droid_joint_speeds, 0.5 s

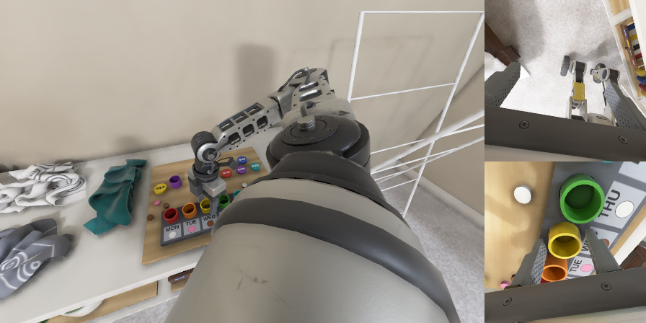R joints 65 86 -91 133 -106 63 -23, 288 -285 48, 6 16 -98, -95 31 0, 52. L joints -25 126 40 115 123 -85 44, 362 269 305, 0 0 -100, 0 -100 0, 110. Torso joints 413. Base. Head -66 43. Camera 74 -76 492, 30 -67 -68, -91 -41 0

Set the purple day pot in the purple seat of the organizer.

[0.11, 0.03, 0.13, 0.01, 0.20, 0.17, -0.06, 0.53, 0.00, 0.00, 0.00, 0.00, 0.00, 0.00, 0.00, 0.00, 0.000, 0.000, 0.000, 0.000, 0.00, 0.00]
